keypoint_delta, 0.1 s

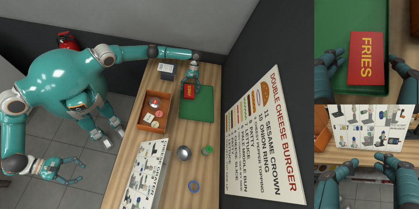R -328 758 47, 84 54 -10, -12 0 -99, 31, tips 0 -25 146, 12 24 147, -12 24 147. L 257 914 606, -7 82 -57, -99 -1 12, 90, tips 0 54 146, 12 -53 147, -12 -53 147. Base. Camera 959, 2 89 46, 100 -3 0

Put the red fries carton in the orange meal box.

R500500500500500504499500496t500500500i500500500m500500500 L499509496505500499496500500t500500500i500500500m500500500
